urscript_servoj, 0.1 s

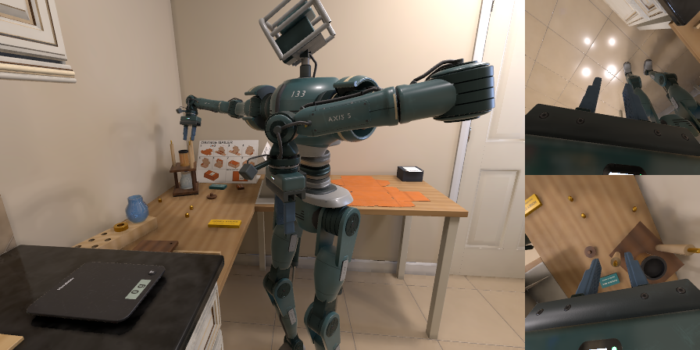R joints 100 107 -83 45 -84 100 -90, 154 -771 335, 30 16 -94, 50 -87 0, 40. L joints 108 66 -115 123 92 -80 36, 370 272 271, -1 0 -100, -35 -94 0, 37. Torso joints 502. Base. Camera 727 672 536, -58 -77 -28, -79 61 -3
servoj([1.7433, 1.8726, -1.4514, 0.7874, -1.4600, 1.7399, -1.5702]) # right
rq_move(162) # right
servoj([1.8866, 1.1459, -1.9987, 2.1506, 1.6070, -1.3931, 0.6211]) # left
rq_move(170) # left
set_torso([0.502])
set_base([0.000, 0.000, 0.0000])

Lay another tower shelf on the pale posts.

servoj([1.7524, 1.9070, -1.3638, 0.9787, -1.5204, 1.8094, -1.4290]) # right
rq_move(114) # right
servoj([1.8876, 1.1465, -1.9980, 2.1515, 1.6079, -1.3941, 0.6212]) # left
